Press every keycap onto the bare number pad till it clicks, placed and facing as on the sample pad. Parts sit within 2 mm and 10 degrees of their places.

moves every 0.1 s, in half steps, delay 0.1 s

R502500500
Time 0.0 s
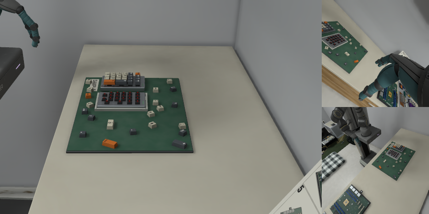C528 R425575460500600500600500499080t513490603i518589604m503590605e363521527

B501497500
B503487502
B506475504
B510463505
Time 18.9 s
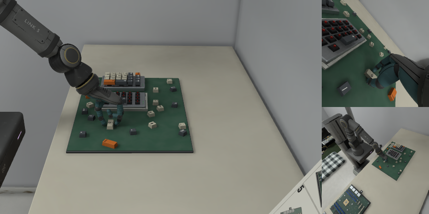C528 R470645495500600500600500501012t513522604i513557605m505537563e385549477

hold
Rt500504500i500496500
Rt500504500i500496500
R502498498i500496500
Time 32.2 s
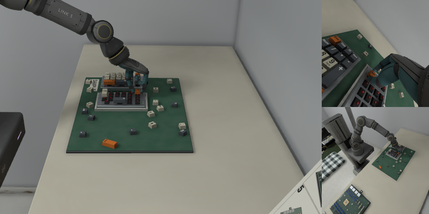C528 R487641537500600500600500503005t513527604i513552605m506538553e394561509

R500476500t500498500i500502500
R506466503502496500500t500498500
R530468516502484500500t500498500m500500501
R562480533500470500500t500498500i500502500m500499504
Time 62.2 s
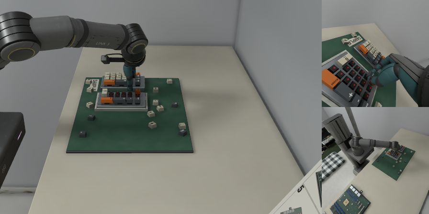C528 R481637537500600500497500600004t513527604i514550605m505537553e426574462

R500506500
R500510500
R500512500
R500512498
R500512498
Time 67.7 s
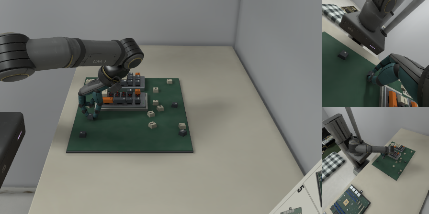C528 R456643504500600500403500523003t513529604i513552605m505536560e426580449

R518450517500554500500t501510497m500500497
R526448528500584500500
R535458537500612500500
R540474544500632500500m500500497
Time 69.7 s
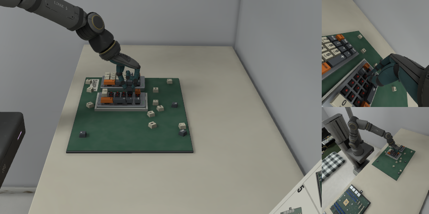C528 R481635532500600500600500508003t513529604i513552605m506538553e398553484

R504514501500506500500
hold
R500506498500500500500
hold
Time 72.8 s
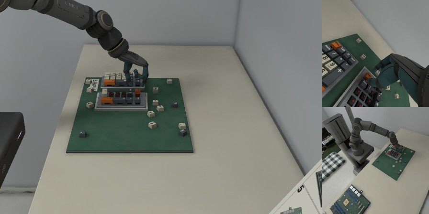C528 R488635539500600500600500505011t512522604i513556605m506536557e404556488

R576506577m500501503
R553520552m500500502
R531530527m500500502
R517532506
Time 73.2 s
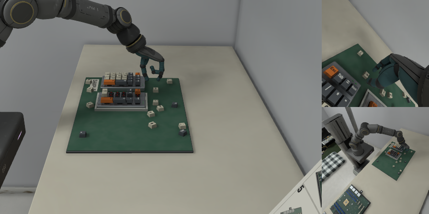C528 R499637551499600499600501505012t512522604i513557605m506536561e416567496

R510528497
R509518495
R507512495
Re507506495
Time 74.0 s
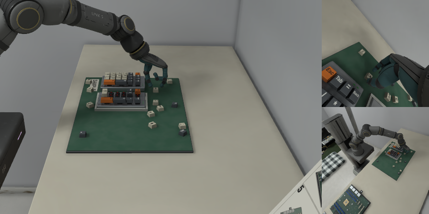C528 R501642551500600500600500506012t512522604i513557605m506536562e419570497

hold
R500500498
R500506498
R500512498
R500516498
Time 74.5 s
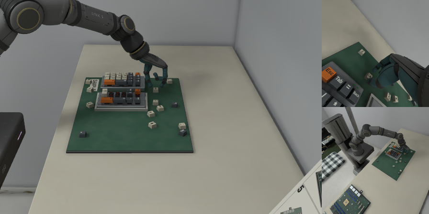C528 R501642551500600500600500505012t512522604i513557605m506536562e419570497

R500514498
hold
R500504498
hold
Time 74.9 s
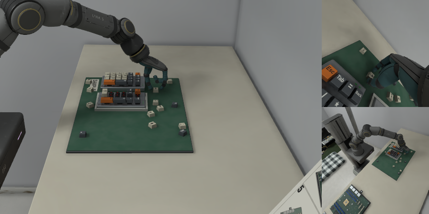C528 R501644551500600500600500505012t512522604i513557605m506536562e419571498

hold
hold
R500500498500498500500t501504500i500496500
hold
Ri500496500
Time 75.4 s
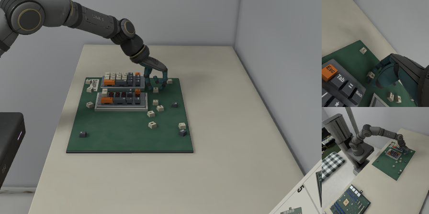C528 R501645551500600500600500505010t512523604i513556605m506536562e419571498

Rt500503500i500496500
Rt500503500i500496500
R500496498t500503500i500495500
R500490498t500501500i500498500
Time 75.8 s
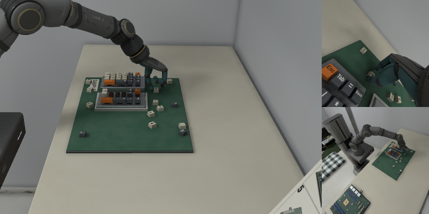C528 R501645551500600500600500506005t513526604i513552606m506536562e420571498

R496480497502498500500t500505499i501494498m500500499
R487452492502480500500t501509497i502491496m500500497
R472430484500458500500t501511496i502490496
R447436472500422500500t501512496i501490497m500500497
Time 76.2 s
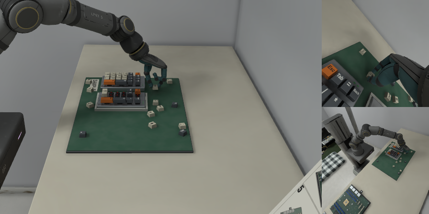C528 R500641550500600500599500510004t513527604i514550605m506536561e419569496

R426460463500390502500i501490497m500500497
R413482457500368502500
R407492455500358500500t501510497m500500497e523514336
R407494457502356498500e540550334
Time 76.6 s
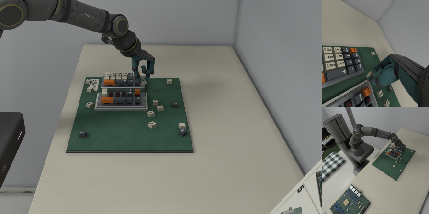C528 R489635545498600498578503562003t513528604i513551605m506536558e415562480

R411490457504358499500
R425490461506376499500m500500497
R442494468506402499500
R463504479504438501500
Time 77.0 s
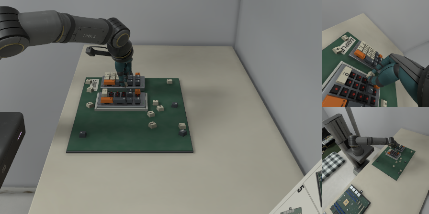C528 R475635539500600498517502599003t513528604i513550605m506536555e422570458

R481512489
R493514495m500501499
hold
hold
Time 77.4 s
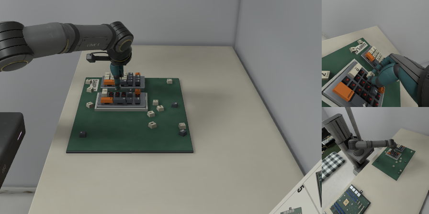C528 R472637537500600500497500600003t513528604i513550605m506537553e424576453

hold
hold
R498506500
R498510500500502500500
R498512500
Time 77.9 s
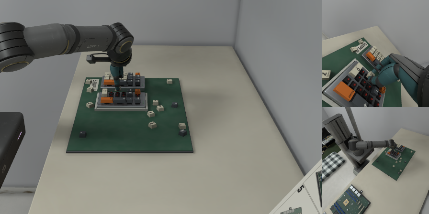C528 R472637537500600500497500600004t513528604i513550605m506537553e425576452

R500512500
R500512500
R500514500
R500516500
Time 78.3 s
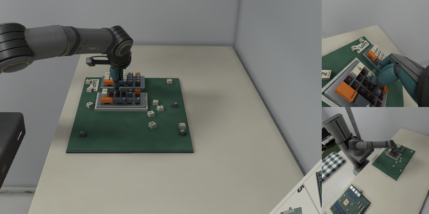C528 R471640537500600499498501600004t513528604i513551605m506537553e425577452

R500518498
R500518498
R500518498
hold
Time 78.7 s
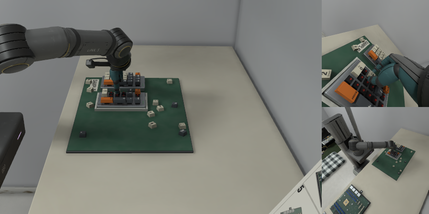C528 R471641537500600500498500600004t513527604i513550605m506537553e425577452

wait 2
R500506498t501505499i501495499
R500496498t500500501i500499500
R500492498t500499500i500501500
R500488498t500498500i500501500
R500478498t500498499i500502499
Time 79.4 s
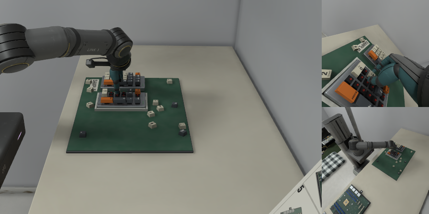C528 R471640537500600500498500600006t513526605i513552606m506537553e425577452

R503466496502502500500t500497500i500502500
R516470484502508500500t500498500i500503500
R533478464500516500500t500498500i500503500m500498503
R562488432500528500500t500498500i500503500m500500505
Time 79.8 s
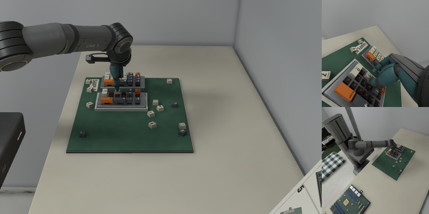C528 R472637536500600500499500600009t512524604i513554605m506537553e424575452

R589492401500540500500m499501506
R610494378500550500500m499500505
R622496368500554500500m500500505
R624506364500556500500m500499503
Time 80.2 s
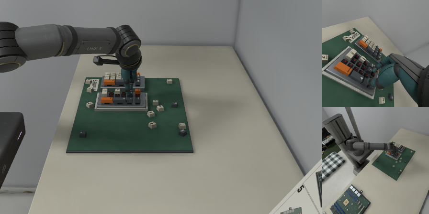C528 R484635524500600500518500598012t512522604i513557605m505537559e422575449

R626516362500556500500m500500502
R624520362500556500500m500500501
R620520367498554498500e527542496
R598518389498544498500e526540500
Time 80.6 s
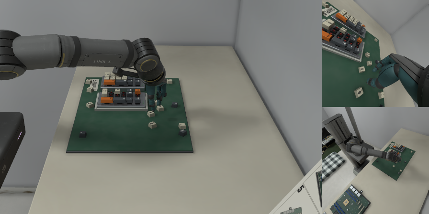C528 R504637503499600501546500589012t512522604i513557605m505536562e424579446

R574518418498534498500
R549520452
R531520478
R519516495500504500500
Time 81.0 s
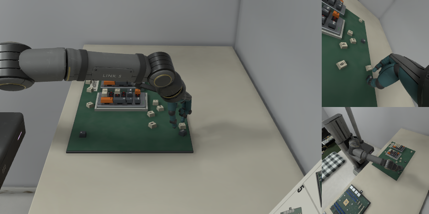C528 R517640488500600500564500577012t512522604i513557605m505536562e428585447

R510512499
hold
R502502500
hold
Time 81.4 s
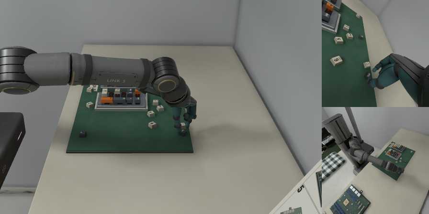C528 R520642487499600500565500576012t512522604i513557605m505536562e429587448

hold
R500508500
R500514502
R500518500
R500514500
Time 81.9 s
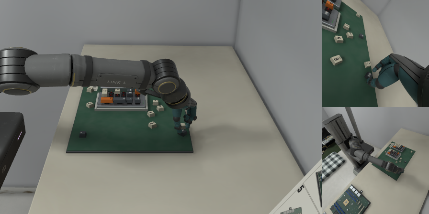C528 R520643487500600500565500576012t512522604i513557605m505536562e429587448

hold
R500504500
hold
hold
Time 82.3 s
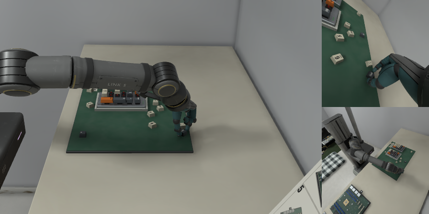C528 R520645487500600500565500576012t512522604i513557605m505536562e430588447

hold
Rt501502500i500498500
R500500500498498500500t501504500i500495500
Rt500504500
Ri500495500
R500498498500500500500t500503500i500495500
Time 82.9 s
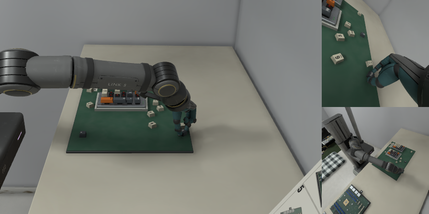C528 R520645487500600500564501577007t513525604i513553605m505536562e430588448

R500496498i500495500
R500490498t500499500i500498499
R498482500500504500500t500504499i501495498
R495468507500514500500t501509498i502492497m500500497
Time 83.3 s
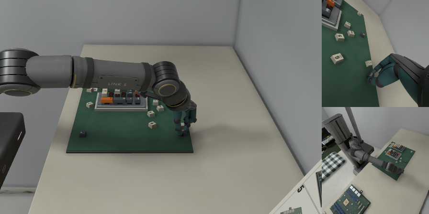C528 R520644487500600500564500576006t513525604i513551606m505536562e430588448

R487460518500528500500t501511497i501491497
R472464541500556500500i501491497
R457476559500584500500t501510497i501490497m500500497
R445490573500606500500
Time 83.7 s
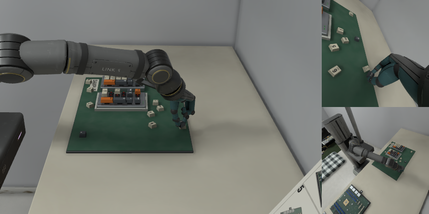C528 R518639491499600499577501563004t513527604i513550605m505537559e427581449

R441494576500620498500m500500497
R438478580502628498500
R440458582503636496500
R439456586501642494500m500500498e468484627
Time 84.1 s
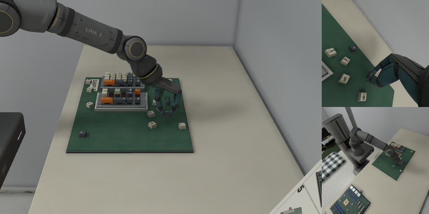C528 R508638503497600499600503505004t513527604i513550605m506537556e416563471

R439468588499644494500
R437484590497644495500
R437496592496644497500m500501498
R435502590496638499500
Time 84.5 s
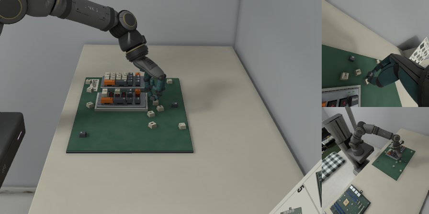C528 R499634517499600502575502434004t513527604i513550605m506537555e413562489

R437506586496628501500
R446508569496604501500
R457508550498578502500
R471512530498548502500
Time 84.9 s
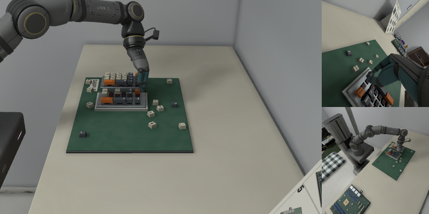C528 R490634530501600500519500402004t513527604i513550605m506538553e420576505

R484516514
R493516505500510502500
R498512500
hold
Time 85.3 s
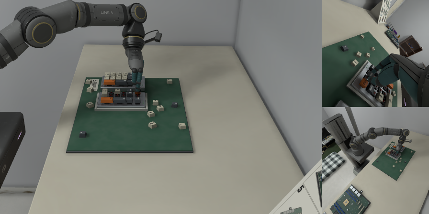C528 R487636533500600500503500400004t513527604i513550605m506538553e423584509

R500504498
hold
hold
hold
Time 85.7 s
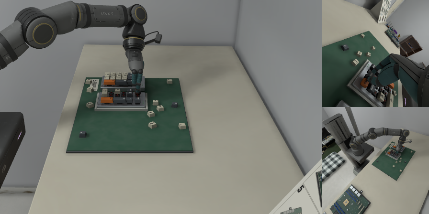C528 R487637533500600500503500400004t513527604i513550605m506538553e423584509

R498500498500498500500
R499502496
R499504496
R501506496
R500504498
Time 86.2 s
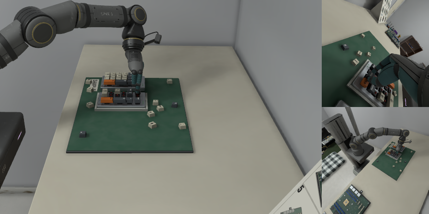C528 R487638532500600500504500400004t513527604i513550605m506538553e423584509

hold
hold
Rt500505499i501495499
R500498498t500499500i500499500
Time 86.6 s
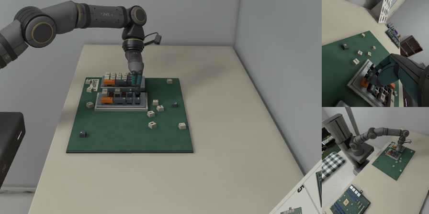C528 R487638532500600500504500400004t513527604i513550605m506538553e423584509

R500496498i500501500
R500492498t500498500i500501499
R500492498t500498500i500502500
R500492498t500497500i500503500
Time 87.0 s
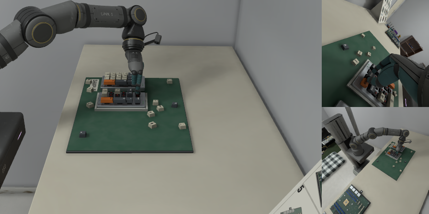C528 R487637532500600500504500400007t513525604i513552605m506538553e423584509

Rt500496500i500504500
Rt500498500i500504500m500499503
Rm500498504
Rm500500505
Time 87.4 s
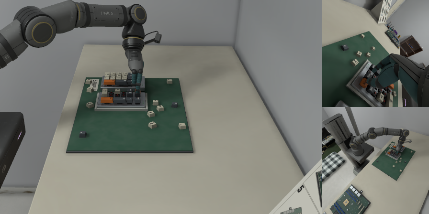C528 R487637532500600500504500400012t513522604i513556605m506537554e423584509

Rm500500505
Rm500500505
R500498500502498500500
R500496514510498501500
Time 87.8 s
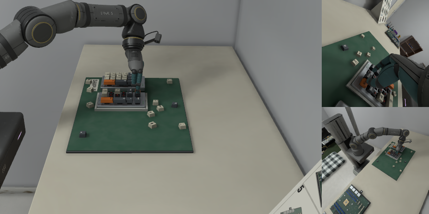C528 R487637532500600500504500400012t513522604i513557606m506536561e423584509

R500496526518500501500
R500500526518500501500
R502504516m500500501
R501510506
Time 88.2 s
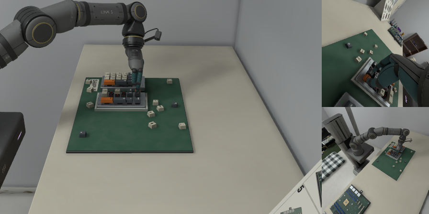C528 R487637536500600507504507400012t513522604i513557606m506536562e423584509

R500514500
R500516498
R500520500
Ri499502500
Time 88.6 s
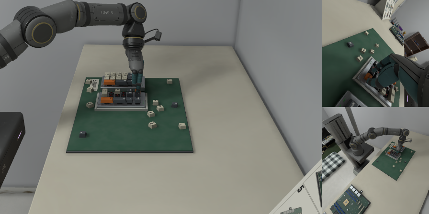C528 R487638536500600508504508400011t513522604i513555605m506536562e423583509

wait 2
Ri499504501
hold
Ri499505502
hold
R500504502i498506502
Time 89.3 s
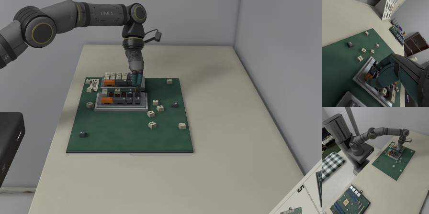C528 R487638536501600508504508400011t513522604i513555604m506536562e423584509

R500496502
R500488502498500502500
R501482496492498501500i499506501
R512484473488488500500
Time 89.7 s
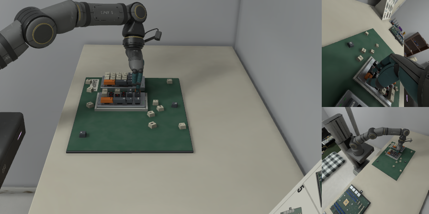C528 R487637537500600507505507400013t513522604i512559606m506536562e423584509

R526490447486474500500i501498499
R540496415490458499500i501496499
R549498394494446499500
R548500390498446500500e482424427
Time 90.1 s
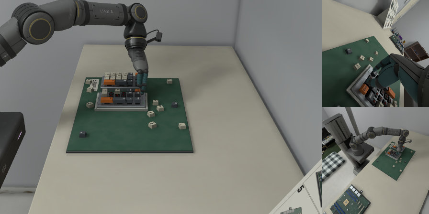C528 R491636528500600501519501402013t513522604i513558605m506536563e422581507

R542504401498450500500
R528518431498466500500
R516530460
R505532478
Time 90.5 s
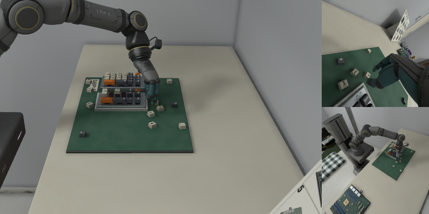C528 R498637514499600500543500410012t513522604i513558605m506536563e420571497

R500526484
R500518488
R499512490
hold
